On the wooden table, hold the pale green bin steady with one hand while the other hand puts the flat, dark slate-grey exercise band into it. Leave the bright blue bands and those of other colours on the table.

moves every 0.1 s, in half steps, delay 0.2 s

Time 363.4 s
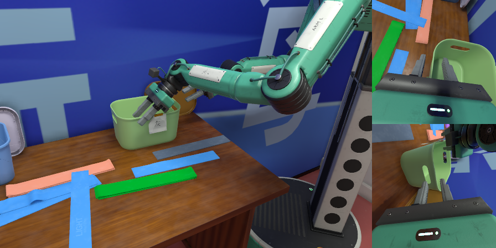C529 R503615509417537458467407483029e632592575 L463617468433568470455495589040e564567418

R497498500e477498523 L504494502
R479510489500498500500 L521468501500504500500
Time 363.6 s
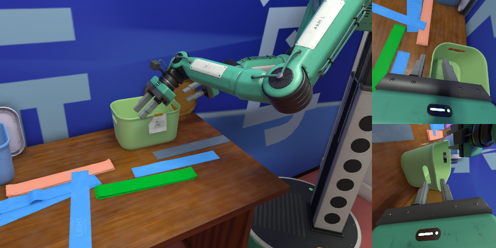C529 R504615509417537458467407483029e631592577 L464613468433568470455495589040e564566417

R460524475 L547438499498508501500
R458524472500498500500 L575450492498512501500
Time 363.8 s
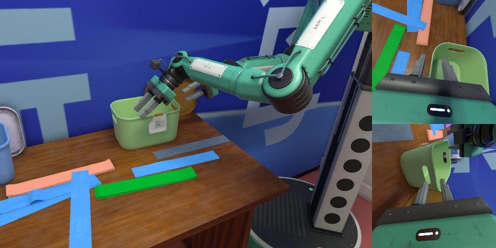C529 R501616508418537458467407483029e626591579 L466610468433568471456495590040e564565415

R464516477 L595482489498516501500
R469512483 L605496488498518501500
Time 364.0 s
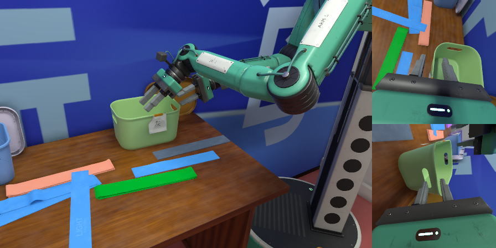C529 R496619505418537457467407483029e621590576 L473604467431568473460495592040e568563408

R476510489 L607498490498520501500
R487504493 L605500491497520502500
